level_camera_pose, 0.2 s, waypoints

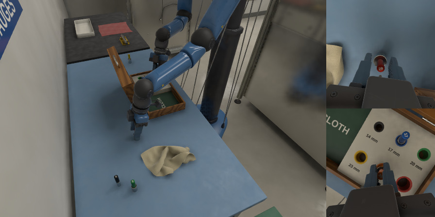R -48 616 922, -19 90 -38, -90 -1 44, 13. L -126 637 517, -24 97 -11, -40 0 92, 36. Base. Camera 691, -1 69 72, 100 1 0
R488654481481590462410499544013 L469659379476597489460500592036 B500500500

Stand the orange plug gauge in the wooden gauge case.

R488656481481590462410499544000 L469659380
